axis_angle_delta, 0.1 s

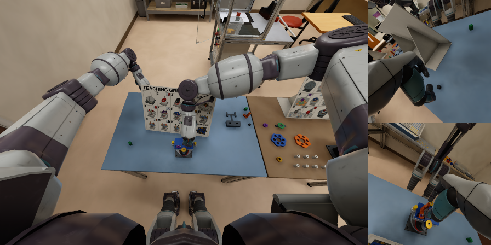R 333 -27 164, -8 -1 -100, -98 16 8, 13, tips 22 35 153, 23 82 155, 8 54 92. L 728 277 71, 0 -1 -100, 68 73 -1, 13, tips 24 -35 133, 26 -82 135, 9 -54 93. Base. Head 0 60. Camera 99 0 748, 50 0 -87, 0 -100 0

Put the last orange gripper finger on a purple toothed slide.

right position: 0.0 -0.1 1.9; rotation: -0.02 0.01 -1.00 0.8; gripper: 1.3; thumb: 0.0 0.0 0.0; index: 0.0 0.0 0.0; middle: -0.1 0.0 0.0
left position: 0.0 0.0 0.0; gripper: 1.3; thumb: 0.0 0.1 0.0; index: 0.0 0.0 0.0; middle: 0.0 -0.1 0.0
base: 0.0 0.0 0.0
